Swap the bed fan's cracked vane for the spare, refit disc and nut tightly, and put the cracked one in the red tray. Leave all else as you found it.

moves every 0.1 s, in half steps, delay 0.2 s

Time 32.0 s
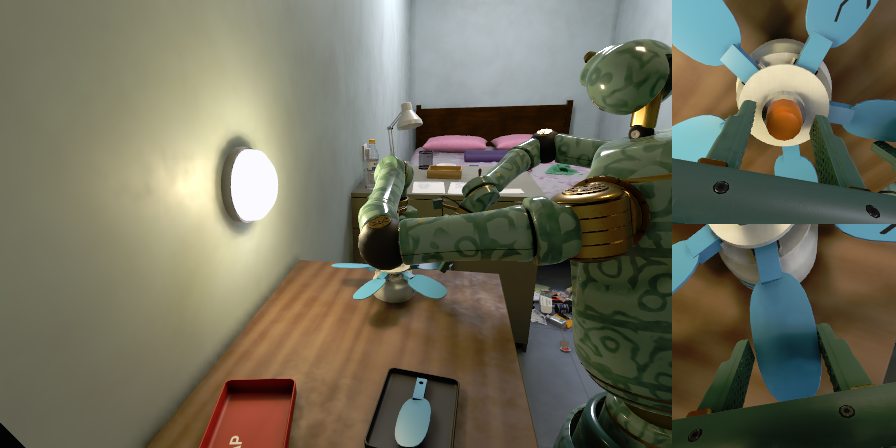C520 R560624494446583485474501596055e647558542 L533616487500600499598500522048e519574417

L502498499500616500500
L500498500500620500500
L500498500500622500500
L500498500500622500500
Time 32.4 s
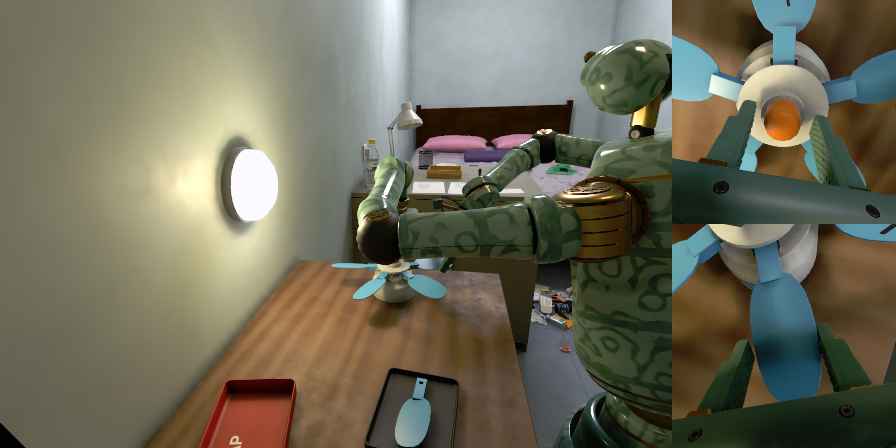C520 R560624494446583485474501596055e647558542 L533616486500600499585499447048e518569416

L502498499500620500500
L502498499500620500500
L500498500500622500500
L500498500500622500500
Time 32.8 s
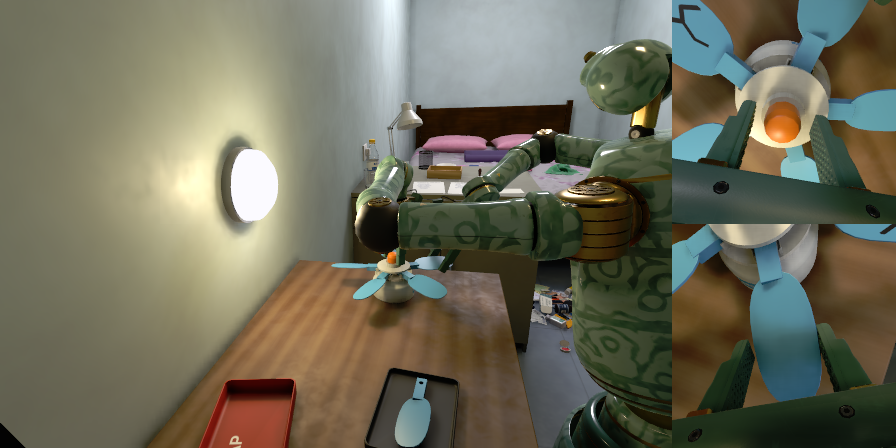C520 R560624494446583485473501596055e647558542 L533616486500600499513499401048e518563416

L500498500500622500500
L502498499500622500500
L502498499500620500500
L502498499501620502500
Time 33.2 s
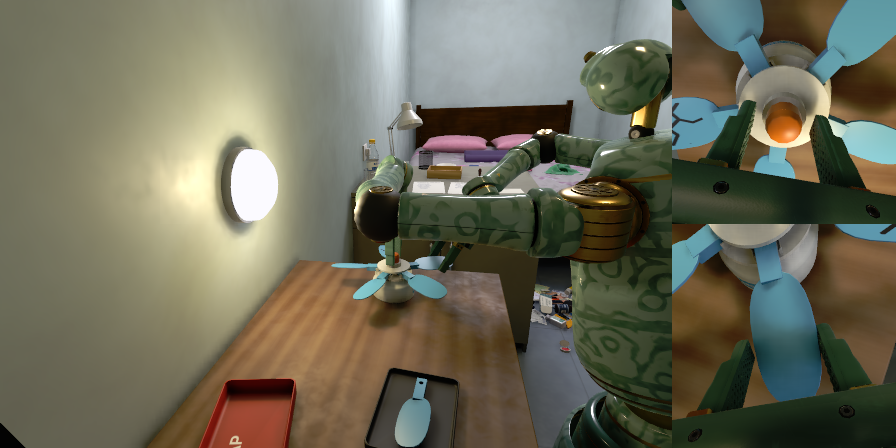C520 R560624494446583485473501596055e647558542 L533616487500600499439499421048e518559416

L500498500500622500500
L500498500500622500500
L501498502500622500500
L502498499500620500500
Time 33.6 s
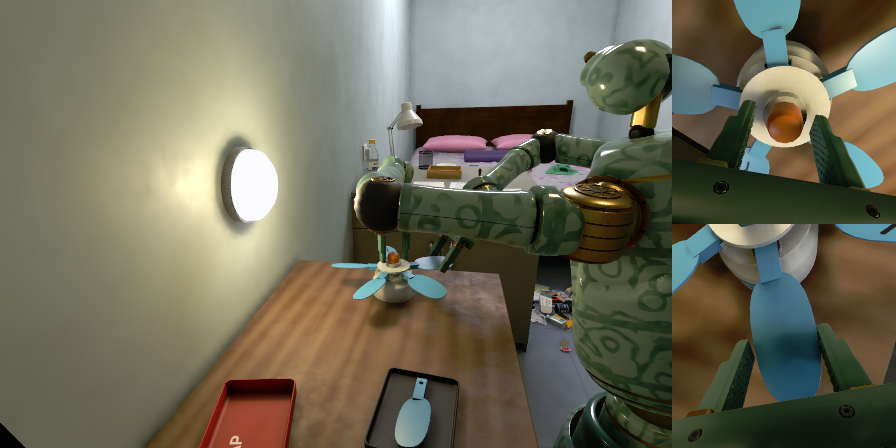C520 R560624494446583485473501596055e647558542 L533616487500600499400500509048e518554416

L502498499500620500500
L500498500500620500500
L501500502500622500500
L502500499500614500460
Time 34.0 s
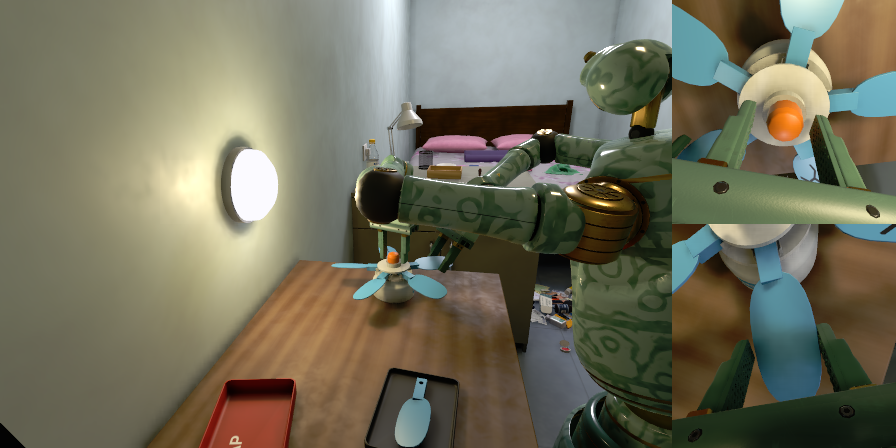C520 R560624494446583485473501596055e647558542 L533616487500600500444500583048e518551416

L502498499500578500460
L500498500500538500471
L500498500498512501500
hold
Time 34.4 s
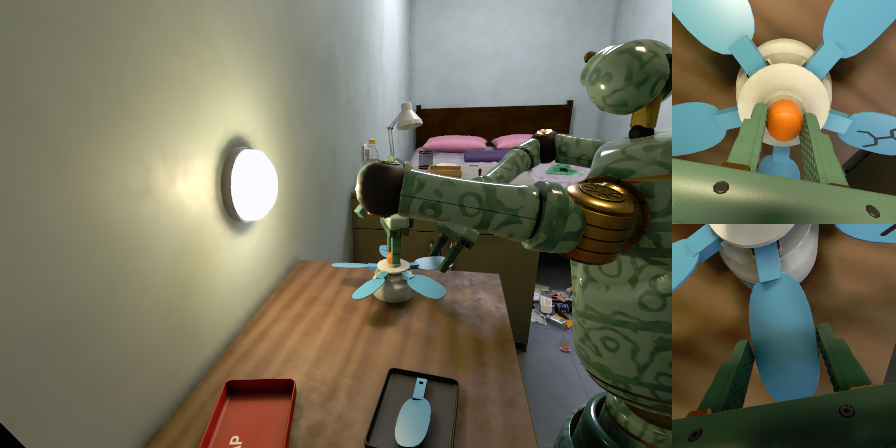C520 R560624494446583485473501596055e647558542 L533616487500600500497500600029e519549417

L502498499500500500500
hold
hold
hold
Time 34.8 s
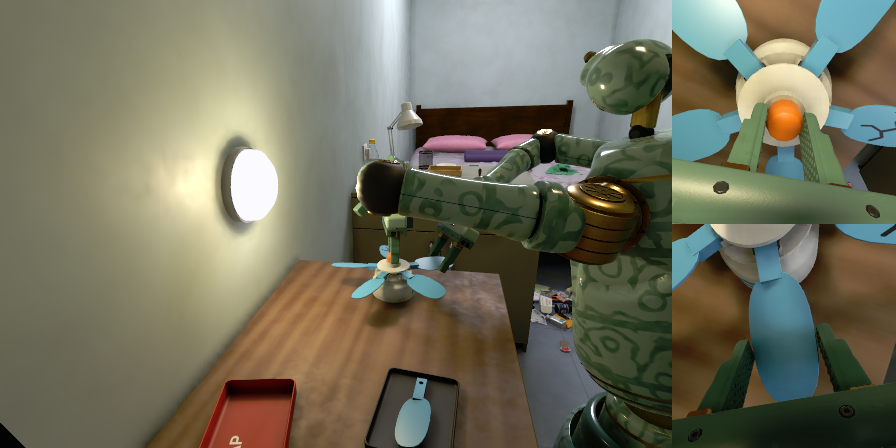C520 R560624494446583485473501596055e647558542 L533616487500600500500500600029e519549416

hold
hold
L503496500
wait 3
L501496502500450500500
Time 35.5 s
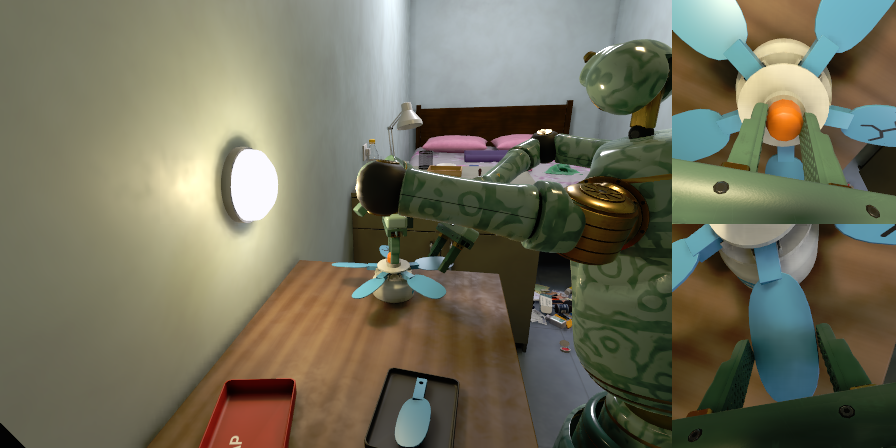C520 R560624494446583485473501596055e647558542 L533616487500600499500501600029e519549417

L501496502500400500500
L501496502503380500500
L500498500503378500500
L500496500502378499500
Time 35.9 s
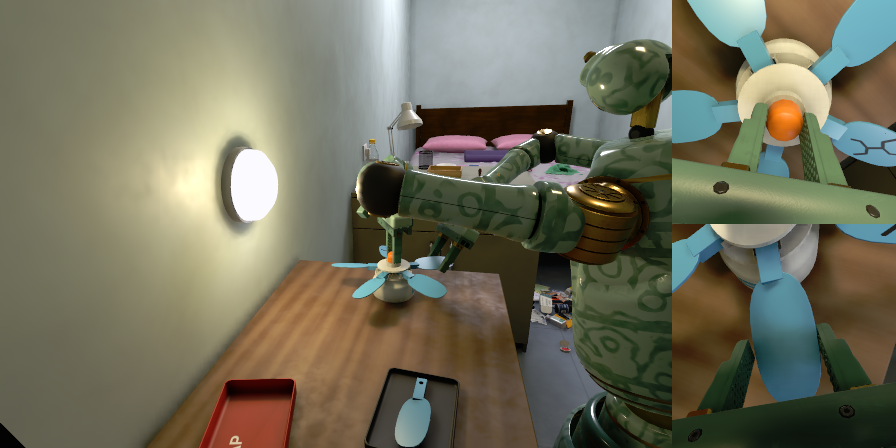C520 R560624494446583485473501596055e647558542 L533616487500600499455501589029e519551417

L500496500500378500500
L500496500500380500500
L499496498500378500500
L499496498500376500500
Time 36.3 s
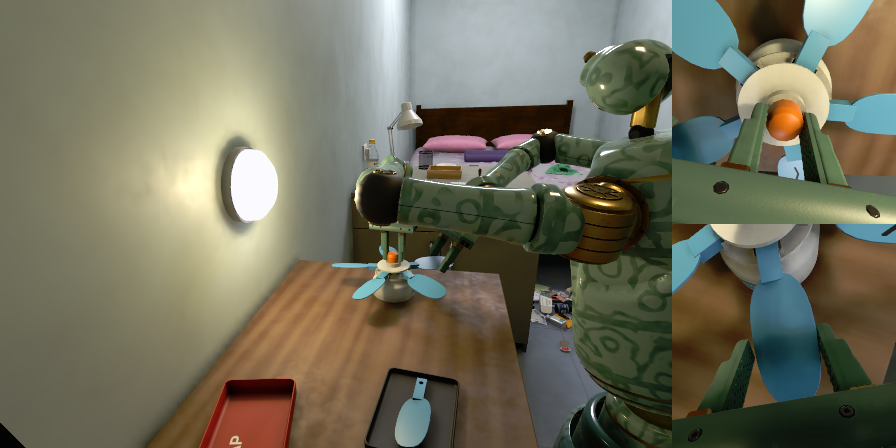C520 R560624494446583485473501596055e647558542 L533616487500600499401500511029e518554417

L499496498500376500500
L500496497501378502500
L500496497501378502500
L500496497500378500500
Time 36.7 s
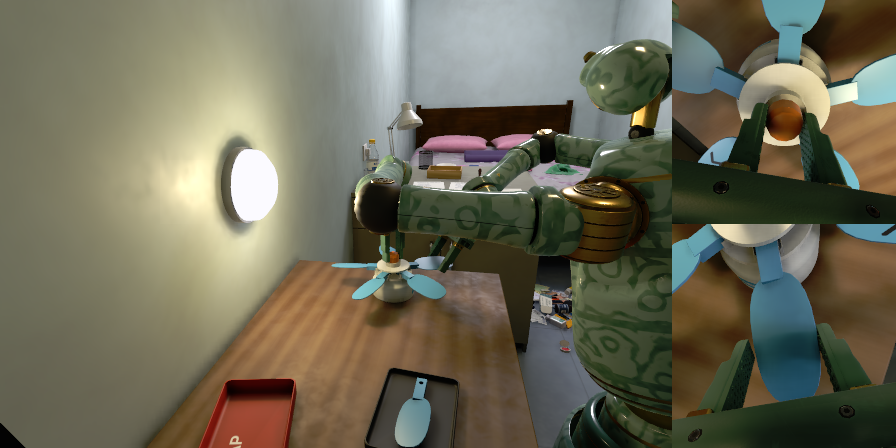C520 R560624494446583485473501596055e647558542 L532616487500600499422499437029e518558416

L500496497500378500500
L502496496500378500500
L502496496500378500500
L502498496500376500500
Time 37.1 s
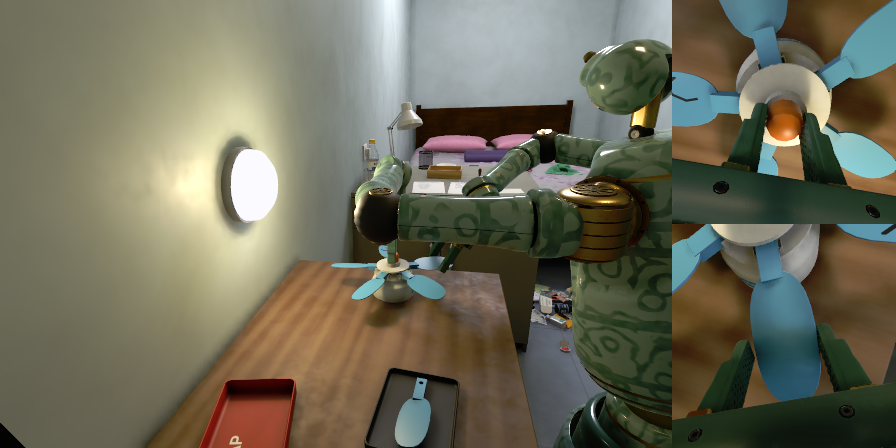C520 R560624494446583485473501596055e647558542 L532616487500600499501499400029e518563416

L503496498500378500500
L503496498501378502500
L503498498501378502500
L502498499502378499500
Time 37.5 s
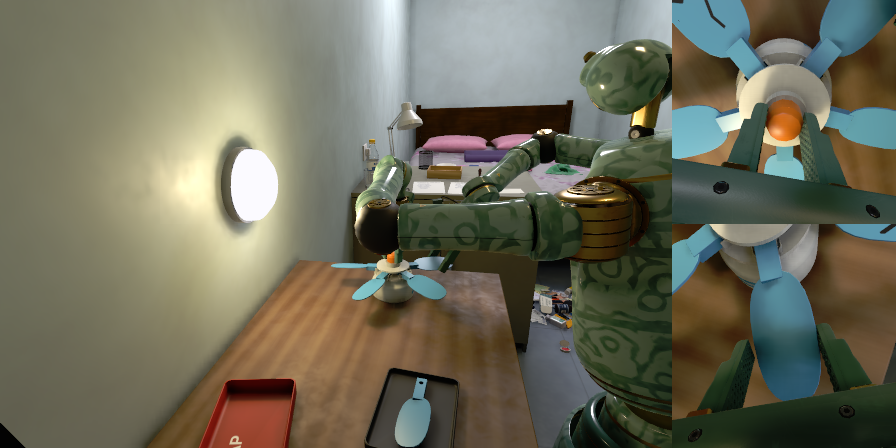C520 R560624494446583485473501596055e647558542 L532616486500600499579499438029e518568416

L503498500502386499519
L503498500500428500500
L504498499500472500500
hold
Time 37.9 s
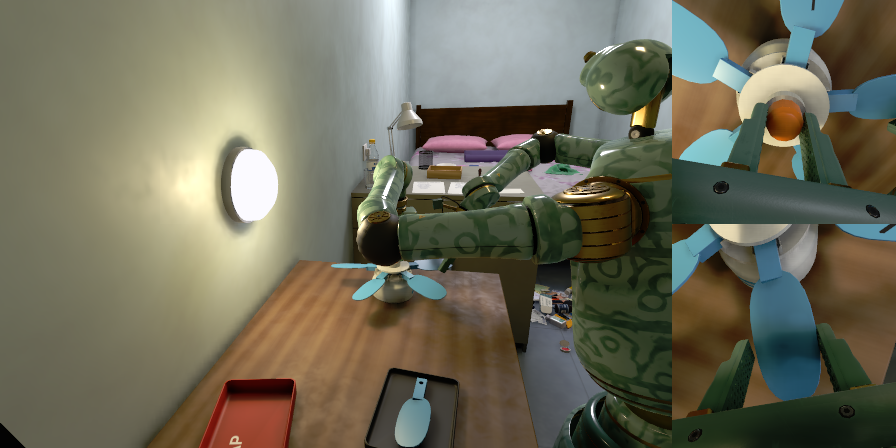C520 R560624494446583485473501596055e647558542 L533616486500600500599500517048e519573417

L499500498500508500500
L500500500500550500500
L500498500500596500500
L502498499500616500500
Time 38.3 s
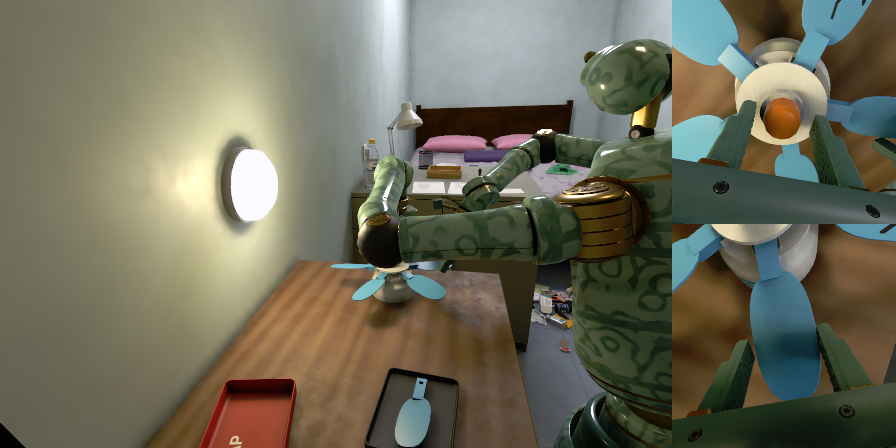C520 R560624494446583485473501596055e647558542 L533616486500600500599500516048e519572416

L502498499500620500500
L500498500501620502500
L500498500501620502500
L502498499498620501500
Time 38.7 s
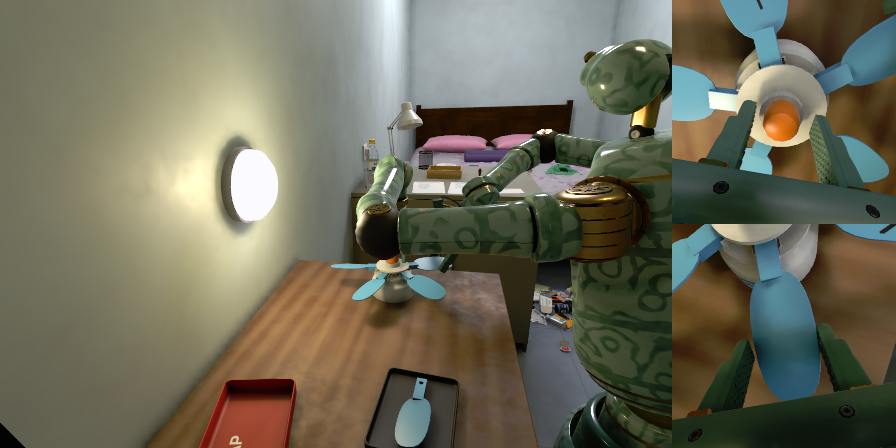C520 R560624494446583485473501596055e647558542 L533616486500600499578499437048e518566416

L502498499498620501500
L500498500500620500500
L500498500500620500500
L500498500500622500500
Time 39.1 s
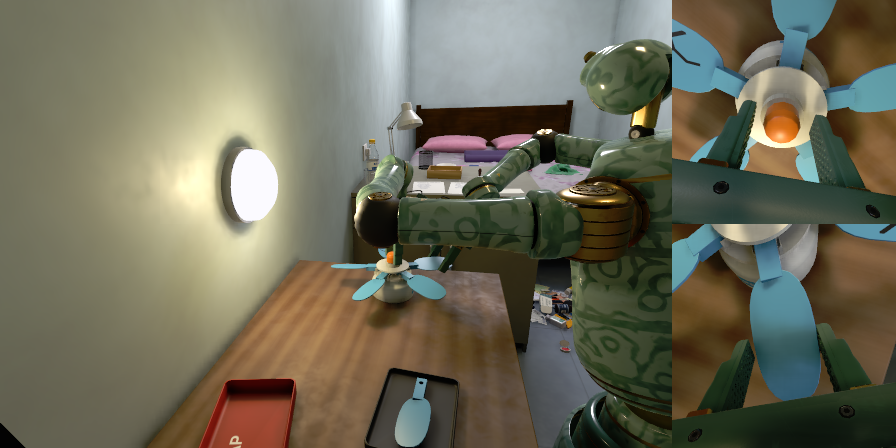C520 R560624494446583485473501596055e647558542 L533616486500600499501499400048e518561416

L502498499500620500500
L500498500500620500500
L500498500500620500500
L500498500500622500500
